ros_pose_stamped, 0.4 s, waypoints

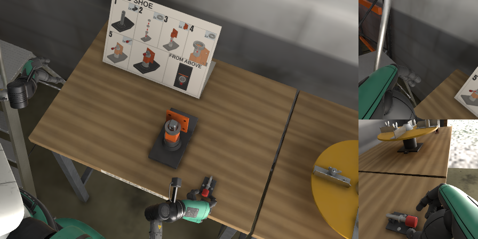R 468 -337 44, 68 15 -71, 21 -98 -1, 23, tips 15 21 124, 15 73 125, 6 43 74, -10 40 66, -21 39 59. L 478 302 201, 68 -18 -72, -26 -97 0, 75, tips 15 -2 125, 23 -92 126, 6 -92 126, -10 -40 66, -21 -39 59. Base. Camera 48 -449 1344, 41 23 -88, 57 -82 5
right_pose: {position: {x: 0.4677, y: -0.3366, z: 0.0445}, orientation: {x: -0.921, y: -0.095, z: -0.375, w: 0.042}}
right_gripper: {position: 0.0225}
right_thumb: {thumb_x: 0.0147, thumb_y: 0.0207, thumb_z: 0.1240}
right_index: {index_x: 0.0149, index_y: 0.0733, index_z: 0.1251}
right_middle: {middle_x: 0.0063, middle_y: 0.0431, middle_z: 0.0743}
right_ring: {ring_x: -0.0100, ring_y: 0.0401, ring_z: 0.0664}
right_little: {little_x: -0.0214, little_y: 0.0394, little_z: 0.0592}
left_pose: {position: {x: 0.4775, y: 0.3020, z: 0.2013}, orientation: {x: 0.918, y: -0.120, z: 0.374, w: 0.050}}
left_gripper: {position: 0.0752}
left_thumb: {thumb_x: 0.0152, thumb_y: -0.0017, thumb_z: 0.1245}
left_index: {index_x: 0.0234, index_y: -0.0921, index_z: 0.1257}
left_middle: {middle_x: 0.0062, middle_y: -0.0917, middle_z: 0.1256}
left_ring: {ring_x: -0.0102, ring_y: -0.0400, ring_z: 0.0660}
left_little: {little_x: -0.0213, little_y: -0.0395, little_z: 0.0591}
base: {forward: 0.0000, left: 0.0000, turn_left: 0.000}

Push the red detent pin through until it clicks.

right_pose: {position: {x: 0.4768, y: -0.3353, z: 0.0273}, orientation: {x: -0.921, y: -0.096, z: -0.375, w: 0.042}}
right_gripper: {position: 0.0136}
right_thumb: {thumb_x: 0.0148, thumb_y: 0.0260, thumb_z: 0.1240}
right_index: {index_x: 0.0149, index_y: 0.0668, index_z: 0.1251}
right_middle: {middle_x: 0.0062, middle_y: 0.0432, middle_z: 0.0739}
right_ring: {ring_x: -0.0099, ring_y: 0.0397, ring_z: 0.0657}
right_little: {little_x: -0.0211, little_y: 0.0394, little_z: 0.0590}
left_pose: {position: {x: 0.4778, y: 0.3021, z: 0.2012}, orientation: {x: 0.918, y: -0.120, z: 0.374, w: 0.050}}
left_gripper: {position: 0.0750}
left_thumb: {thumb_x: 0.0150, thumb_y: -0.0021, thumb_z: 0.1245}
left_index: {index_x: 0.0234, index_y: -0.0919, index_z: 0.1257}
left_middle: {middle_x: 0.0062, middle_y: -0.0916, middle_z: 0.1256}
left_ring: {ring_x: -0.0104, ring_y: -0.0402, ring_z: 0.0655}
left_little: {little_x: -0.0216, little_y: -0.0395, little_z: 0.0584}
base: {forward: 0.0001, left: 0.0000, turn_left: 0.000}
